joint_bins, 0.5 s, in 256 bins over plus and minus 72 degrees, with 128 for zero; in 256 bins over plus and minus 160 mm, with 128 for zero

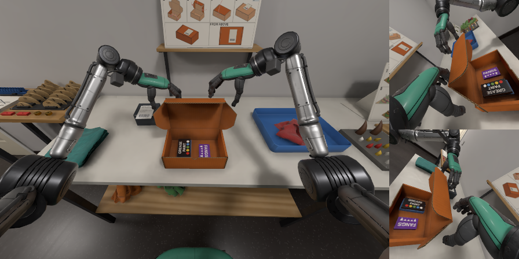R joints 62 19 -16 88 66 -95 -31, 583 -103 225, 7 17 -98, 41 89 19, 75, tips 15 2 125, 21 92 126, 4 92 125, -12 92 122, -27 90 109. L joints 62 25 -24 85 76 -89 -37, 583 105 194, 6 -18 -98, -31 93 -19, 73, tips 15 -3 124, 21 -91 125, 4 -91 125, -12 -91 122, -27 -92 108. Torso joints 218. Base. Head 0 35. Camera 156 0 472, 73 0 -69, 0 -100 0

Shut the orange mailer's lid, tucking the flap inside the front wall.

111 130 130 147 119 138 140 170 128 133 128 128 126 128 128 126 128 128 123 128 128 124 129 115 134 131 152 115 139 155 181 128 126 128 128 131 128 128 130 128 128 131 128 128 131 129 128 128 128 128 128 128
